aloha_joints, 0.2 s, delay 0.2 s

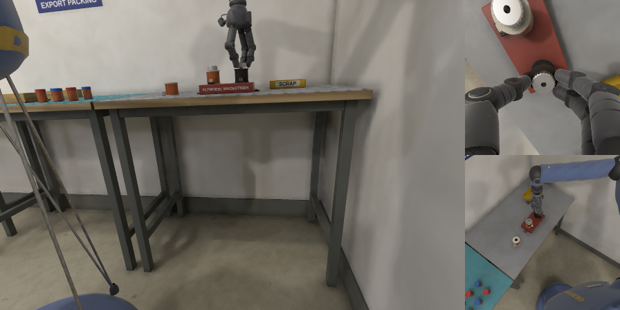R joints 105 19 -104 94 -80 12 157, 791 -1 911, 1 0 -100, 99 13 1, 36, tips 0 -30 177, 15 29 178, -15 29 178. Torso joints 604. Base. Camera 107 -602 845, 68 66 -31, 69 -73 -5
[1.826, 0.326, -1.823, 1.637, -1.389, 0.214, 2.746, 0.23, 0.000, -0.030, 0.177, 0.015, 0.029, 0.178, -0.015, 0.029, 0.178, 0.604, 0.000, 0.000, 0.000]

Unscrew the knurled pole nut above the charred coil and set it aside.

[1.876, 0.317, -1.899, 1.649, -1.319, 0.258, 2.446, 0.10, 0.000, -0.023, 0.175, 0.015, 0.023, 0.177, -0.015, 0.022, 0.177, 0.604, 0.000, 0.000, 0.000]
